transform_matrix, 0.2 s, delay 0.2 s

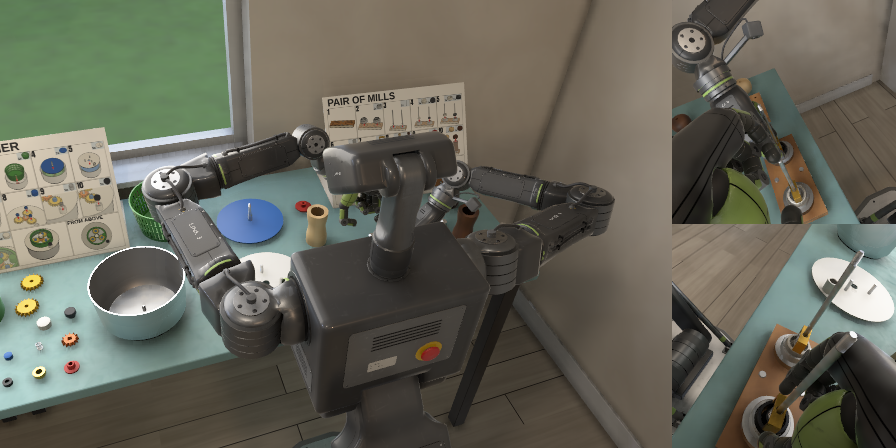R 304 -255 62, -27 0 -96, 0 100 -1, 22, tips 15 21 124, 15 73 125, 7 44 72, -10 41 62, -22 40 56. L 302 -97 218, -38 1 -92, 3 100 0, 24, tips 17 -19 107, 17 -74 108, 7 -44 74, -10 -41 66, -21 -39 60. Base. Camera -544 342 1079, 68 -30 -67, -35 -94 6
right matrix: -0.964 0.002 -0.267 0.304 0.003 1.000 -0.004 -0.255 0.267 -0.005 -0.964 0.062; gripper: 0.022; thumb: 0.015 0.021 0.124; index: 0.015 0.073 0.125; middle: 0.007 0.044 0.072; ring: -0.010 0.041 0.062; little: -0.022 0.040 0.056
left matrix: -0.924 0.026 -0.381 0.302 0.022 1.000 0.014 -0.097 0.381 0.004 -0.925 0.218; gripper: 0.024; thumb: 0.017 -0.019 0.107; index: 0.017 -0.074 0.108; middle: 0.007 -0.044 0.074; ring: -0.010 -0.041 0.066; little: -0.021 -0.039 0.060
base: 0.000 0.000 0.000

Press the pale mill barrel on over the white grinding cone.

right matrix: -0.964 0.002 -0.268 0.309 0.003 1.000 -0.004 -0.255 0.268 -0.005 -0.964 0.067; middle: 0.007 0.044 0.074; ring: -0.010 0.041 0.065; little: -0.021 0.039 0.058
left matrix: -0.924 0.026 -0.381 0.302 0.022 1.000 0.014 -0.076 0.381 0.005 -0.925 0.218; middle: 0.007 -0.043 0.073
